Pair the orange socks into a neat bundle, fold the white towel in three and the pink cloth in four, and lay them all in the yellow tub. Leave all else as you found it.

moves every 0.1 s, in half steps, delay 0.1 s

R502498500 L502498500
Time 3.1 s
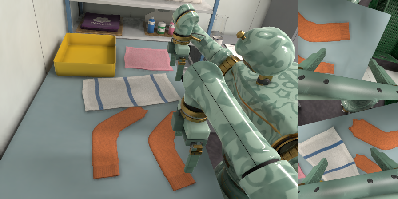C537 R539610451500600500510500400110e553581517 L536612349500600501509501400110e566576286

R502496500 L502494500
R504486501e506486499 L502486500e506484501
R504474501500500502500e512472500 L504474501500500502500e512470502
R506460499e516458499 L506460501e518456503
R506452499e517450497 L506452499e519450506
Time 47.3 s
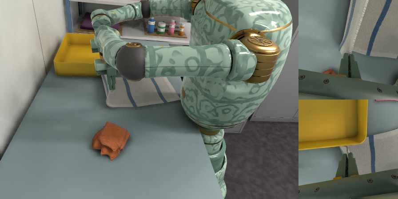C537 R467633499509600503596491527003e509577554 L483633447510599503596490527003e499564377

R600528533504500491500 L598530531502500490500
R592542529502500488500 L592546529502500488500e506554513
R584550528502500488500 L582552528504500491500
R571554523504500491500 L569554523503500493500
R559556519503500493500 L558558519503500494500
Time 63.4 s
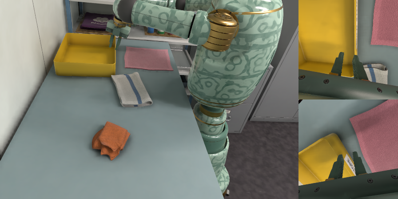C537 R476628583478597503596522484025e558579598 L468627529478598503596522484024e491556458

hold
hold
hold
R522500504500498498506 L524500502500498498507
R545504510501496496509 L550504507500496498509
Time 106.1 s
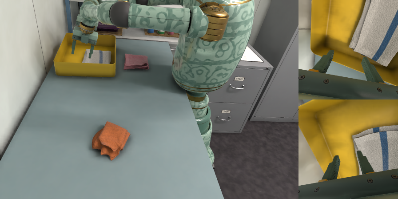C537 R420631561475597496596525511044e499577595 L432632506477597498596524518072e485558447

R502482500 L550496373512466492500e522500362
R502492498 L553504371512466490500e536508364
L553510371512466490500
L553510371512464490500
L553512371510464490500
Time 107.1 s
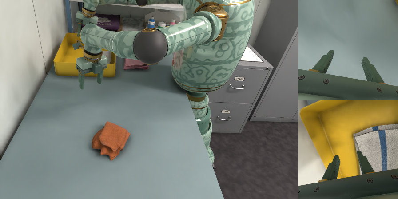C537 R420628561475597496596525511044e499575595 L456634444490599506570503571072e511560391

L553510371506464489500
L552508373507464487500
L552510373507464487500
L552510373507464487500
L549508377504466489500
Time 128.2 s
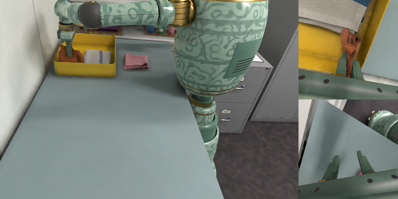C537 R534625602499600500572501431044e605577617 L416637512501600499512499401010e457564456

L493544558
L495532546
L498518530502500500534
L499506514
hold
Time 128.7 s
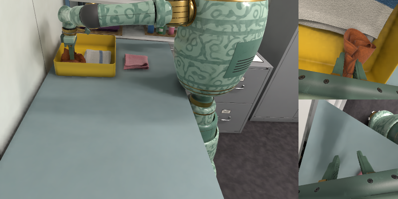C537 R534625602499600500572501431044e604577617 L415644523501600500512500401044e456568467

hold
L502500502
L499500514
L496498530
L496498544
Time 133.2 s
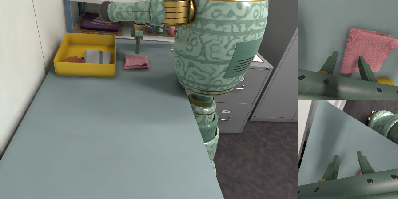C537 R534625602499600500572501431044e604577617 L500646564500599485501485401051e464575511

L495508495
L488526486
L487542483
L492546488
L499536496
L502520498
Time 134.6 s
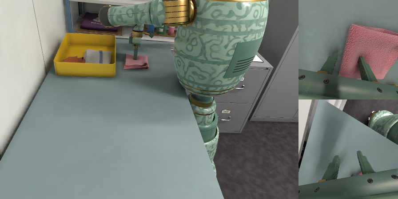C537 R534625602499600500572501431044e604577617 L497655561500599485501485401051e465580509

L501504486492500499500
L500504490496500499490
L500506488498500500500
L500508488500500500490
L501508486500500500490
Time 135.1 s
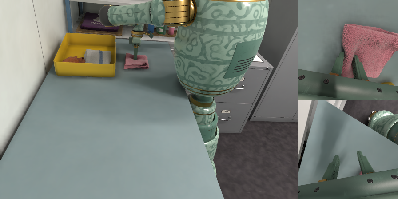C537 R534625602499600500572501431044e604577617 L498655558500598480501480402018e464579509

L499510486500500500491
L501510486500500500491
L500508488500500500492
L499498484500500500492
L501482474502500500492
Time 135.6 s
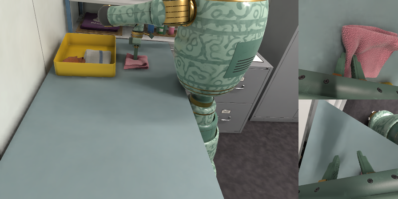C537 R534625602499600500572501431044e605577617 L498655557500598480501480402015e464579507

L501460464
L500438455504500499500
L501424451506500499500
L501420449506500499500
L502414447508500500500
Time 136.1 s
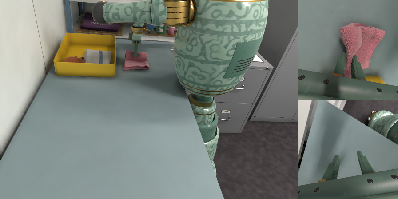C537 R534625602499600500572501431044e604577617 L498641547500599485501485401015e458571495

L501406449508500500500
L502398456510500500500
L503396464510500500500
L502392478510500500500
L501396492510500500500
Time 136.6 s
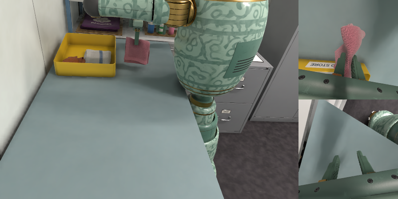C537 R534625602499600500572501431044e605577617 L498616536500600494502494400015e455558480

L502416498508500500500
L502442500506502499500
L500468500
L500488500502500500500
hold
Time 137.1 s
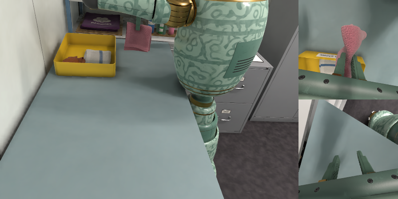C537 R534625602499600500572501431044e604577617 L498600535501600499501499400015e455552478

hold
hold
hold
hold
hold
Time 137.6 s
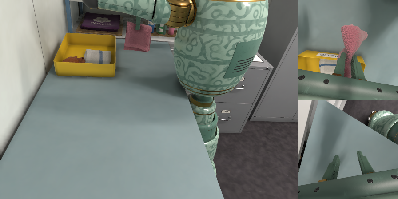C537 R534625602499600500572501431044e604577617 L498600535500600499502499400015e455552478

hold
hold
hold
hold
hold
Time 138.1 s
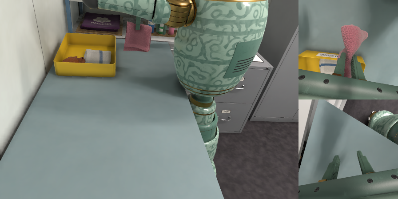C537 R534625602499600500572501431044e604577617 L498600535500600499502499400015e455552478

hold
hold
hold
hold
hold
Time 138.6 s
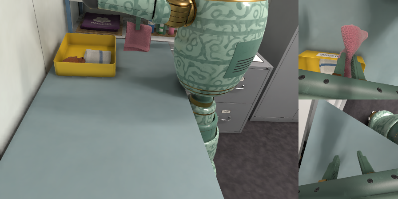C537 R534625602499600500572501431044e604577617 L498600535500600499502499400015e455552478

hold
hold
hold
hold
hold
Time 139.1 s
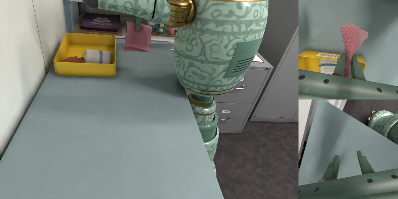C537 R534625602499600500572501431044e604577617 L498600535500600499502499400015e455552478

hold
hold
hold
hold
L482500497
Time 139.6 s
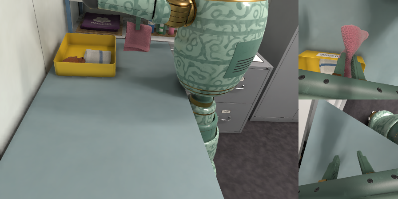C537 R534625602499600500572501431044e604577617 L498600535500600499502499400015e455552478

L459500492502498500500
L429502489502496500500
L405502486500494500500
L393502484500494500500
L389502483500494502500
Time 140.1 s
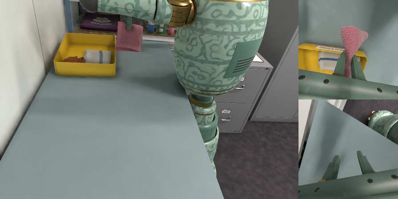C537 R534625602499600500572501431044e605577617 L481601533501600500505500400015e456553465

L389504483500492502500
L391504484500492500500
L397510485502494502500
L409522487502496502500
L439546491
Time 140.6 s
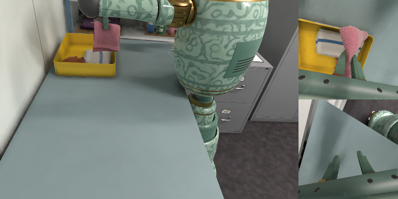C537 R534625602499600500572501431044e605577617 L453603529501600500510500401015e457555457

L466568498500498502500
L485576514
L494570531
L496558552502500500500
L494546564
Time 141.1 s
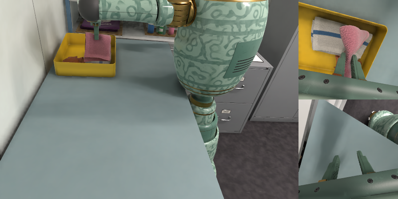C537 R534625602499600500572501431044e604577617 L446621532500600499512499401015e456560463

L494542566
L494546562
L496550556
L494550552
L495552546
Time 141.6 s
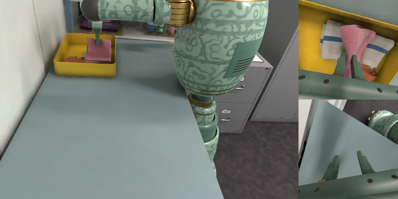C537 R534625602499600500572501431044e604577617 L444632547500600499512499401015e455564477

L497550540
L498540530
L498526520502500500529
L500512508
hold
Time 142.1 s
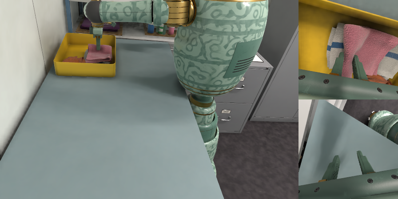C537 R534625602499600500572501431044e604577617 L443644556500600499512499401037e456570488

hold
L500500502
L498500512
L498498524
L498496534
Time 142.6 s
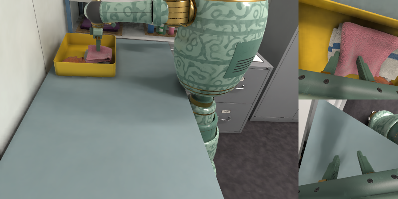C537 R534625602499600500572501431044e604577617 L443644558500600500512500401044e457571490

L497498540
L497498538
L498498532
L499498518
hold
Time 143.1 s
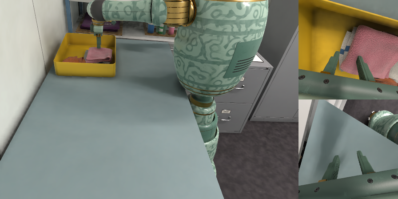C537 R534625602499600500572501431044e604577617 L442644567501600500512500401044e459571499

hold
hold
L500488498
L502474498
L500456500
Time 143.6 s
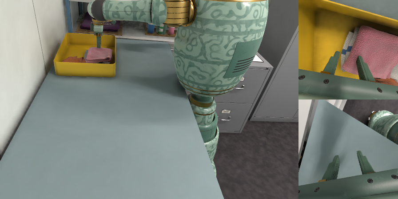C537 R534625602499600500572501431044e604577617 L442643567500600500512500401044e458570499

R500498498500500500540 L504446499500500500540
R500498500500500500540 L520452492500500500540
R500500500500500500540 L541464479498500500540
R502500498500500500536 L570462464498500500528
L596450455
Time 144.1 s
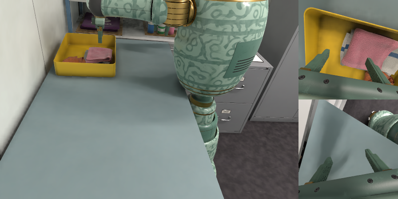C537 R534625602499600500572500431084e604577617 L446633566500600500512500401092e457565495

R502498498 L610448447
L614452446500500500500
L614454446
L614454446
L610456447
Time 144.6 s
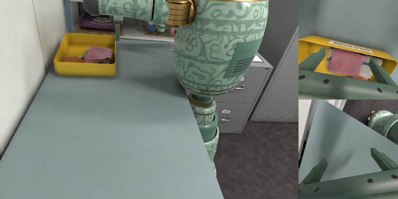C537 R534625602499600500572500431110e604577617 L476619552499600500512500401110e455559482

L603462452
L578474462
L551486475
L527494489
hold
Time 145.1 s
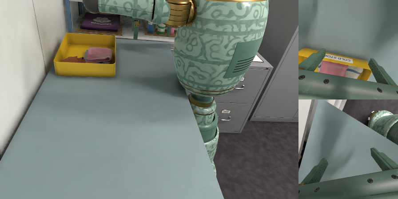C537 R534625602499600500572500431110e604577617 L496612542500600500512500401110e455557483

hold
hold
hold
hold
hold
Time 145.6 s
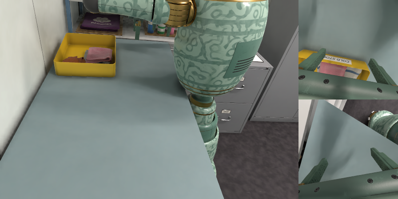C537 R534625602499600500572500431110e604577617 L496612542500600500512500401110e455557483

hold
hold
hold
hold
hold
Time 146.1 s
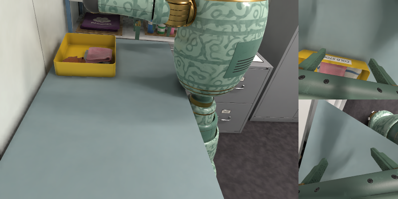C537 R534625602499600500572500431110e604577617 L496612542500600500512500401110e455557483

done
